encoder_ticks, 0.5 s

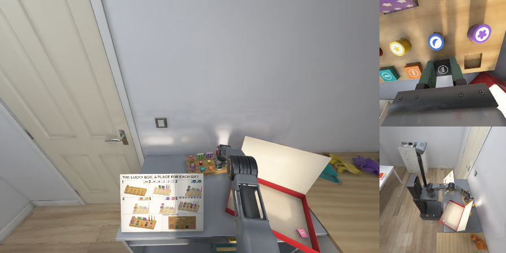R joints 5 67 60 4 43 -18, 682 -51 52, 17 3 -98, 18 -98 0, 32. Torso joints 578. Base. Camera 29 167 808, 85 1 -53, 1 -100 0
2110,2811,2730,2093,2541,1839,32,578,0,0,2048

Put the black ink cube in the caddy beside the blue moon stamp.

2109,2815,2728,2087,2538,1849,47,578,0,0,2048
